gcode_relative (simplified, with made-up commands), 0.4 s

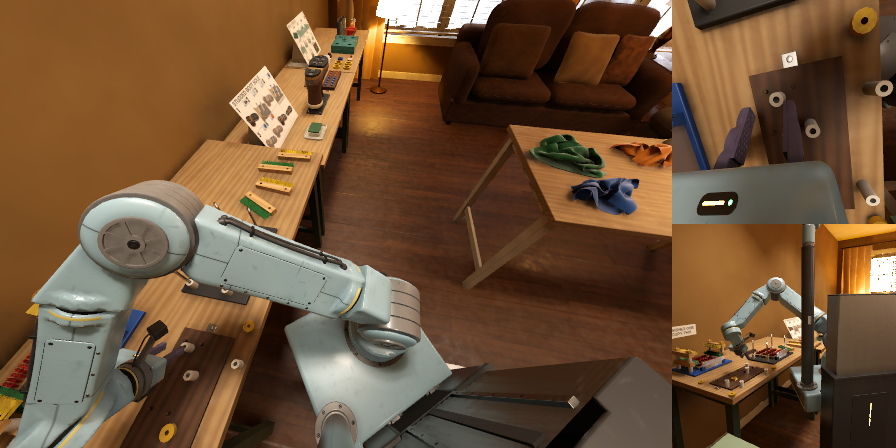R 232 441 883, 43 -34 -83, -63 -78 -1, 34. Camera 4 150 1465, 52 -28 -81, -47 -88 0

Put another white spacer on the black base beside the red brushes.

G91 G1 X-11.4 Y6.1 Z-7.0
